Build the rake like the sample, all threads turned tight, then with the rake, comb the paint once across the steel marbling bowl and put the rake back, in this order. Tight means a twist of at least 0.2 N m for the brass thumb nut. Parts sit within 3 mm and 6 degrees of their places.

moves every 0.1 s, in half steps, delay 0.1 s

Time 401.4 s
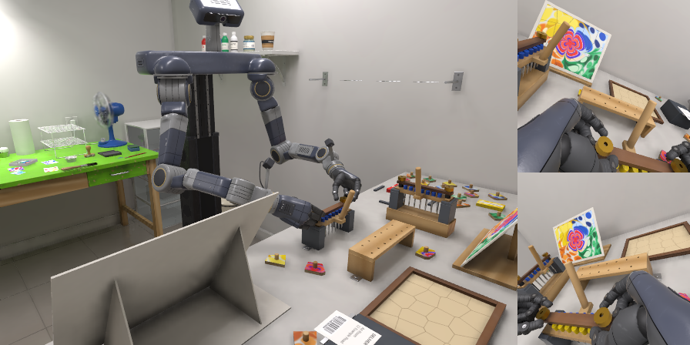C518 R539606475563546563571500429013t515527624i515567625m506544573r490540565l479539559e425590508 L565606500463546419409500541018t515476624i515430625m507457574r490460566l479461559e522597620

L496498505500480500500t500501500
Rt500498500
L499500502500498500500
R499500502
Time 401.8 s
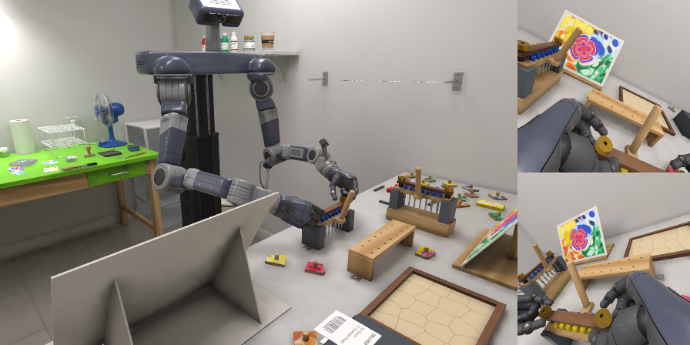C518 R539606475562546563571500430020t515523624i515571626m506544574r490540566l479539559e425590507 L565606500471546416406500533019t515477624i515429625m507457575r490460566l478461560e516598619

hold
R496498500 L503498503
R493496497 L506498507
R495496496 L506500507
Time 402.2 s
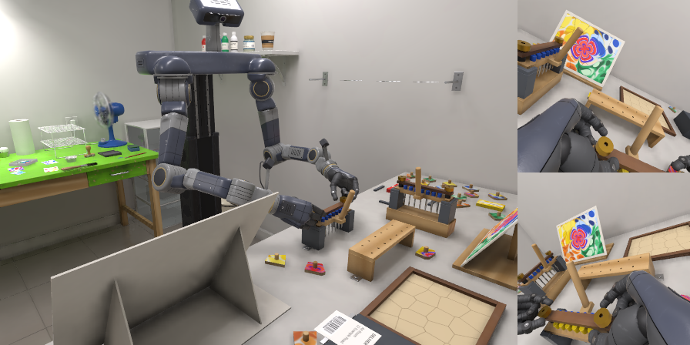C518 R538606474563546563571500430020t515523624i515571626m506544574r490540566l479539559e425590507 L566606501471546416406500533019t515477624i515429625m507457575r490460566l478461560e517598619

hold
hold
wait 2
Rt500505500i500494500 Lt500495500i500504500
hold
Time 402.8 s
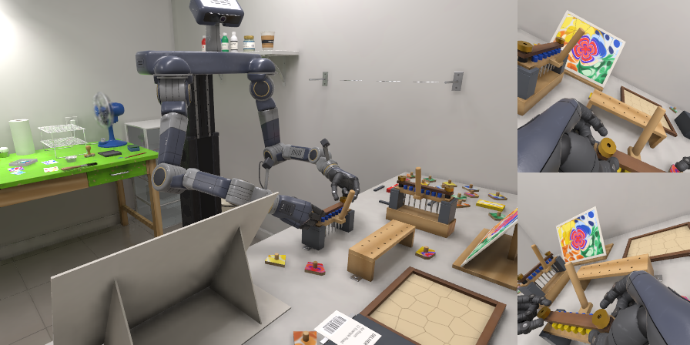C518 R538606474563546563571500430018t515524624i515570626m506544574r490540566l479539559e425590507 L566606501471546416406500533018t515476624i515430625m507457575r490460566l478461560e517598619

Rt500505500i500494500 Lt500495500i500504500
Rt500505500i500493500 Lt500496500i500504500
Rt500504500i500498499 Lt500501500i500504500
Rt500501500i500496499 Li500504500
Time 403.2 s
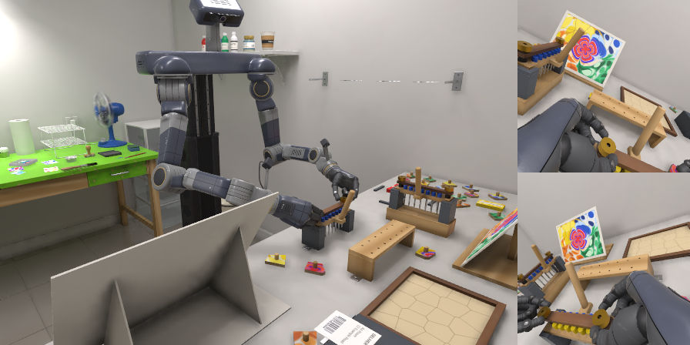C518 R538606474563546563571500429011t515528625i515565626m506544574r490540566l479539559e425590507 L566606501471546416406500533012t515473624i516435626m507457575r490460566l478461560e517598619

Rt501515495i502483494m500500498r500500498l500500499 Lt500498500i500501500
Rt503528489i505470488m500500497r500500497l501500497 Lt501483495i502514495m500500498r500500498l501500498
Rt504535484i507465482m500500497 Lt503470490i505526489m500500497r500500497
Rm500500497r500500497l501501497 Lt504464484i506533483m500500497l501500497
R497500501500502500500t505534484i507465482m500500497r500500497l501500498 L499496502498502499500m500500497r500500497
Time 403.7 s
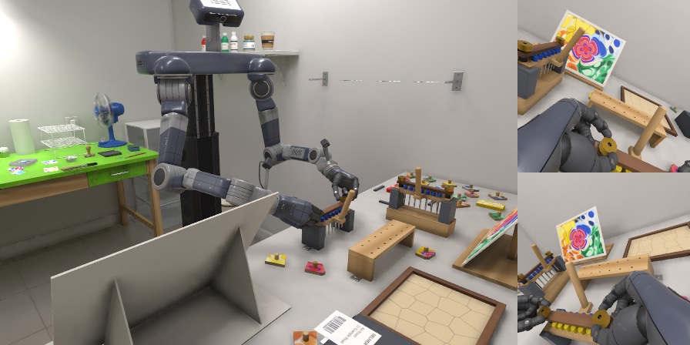C518 R538606474562546563571500430008t515531624i515563625m507544571r490540563l479539556e425590507 L565606501470546416406500533000t515466623i524451620m507457572r490460564l479461558e516598619

R497500501500510500500t504533485i507464482m500500497l500500498 L509500504501508498500t504471486i496514492m500500497r500500497l501500497
R497500501499520502500m500500497r500500497l500500498 L515506505501514498500t506471486i501513493m500500497r500500497
R497500501499524502500 L517508506500518500500m500500497r500500497l500500498
R497500501498524499500m500500497r500501497l500501498 L517508506503518499500m500500497r500500497l500500498
